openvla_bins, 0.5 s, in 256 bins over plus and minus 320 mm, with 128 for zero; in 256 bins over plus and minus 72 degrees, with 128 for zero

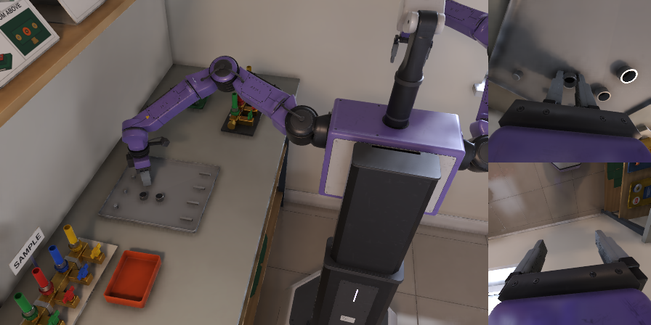R 586 -367 1501, 1 73 68, -97 -17 19, 94. L -339 56 1451, 1 73 68, 30 65 -70, 26. Base. Camera 1046, -1 -73 -68

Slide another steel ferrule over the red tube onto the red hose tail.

128 128 128 128 128 128 255 128 120 122 128 128 128 1 128 128 128
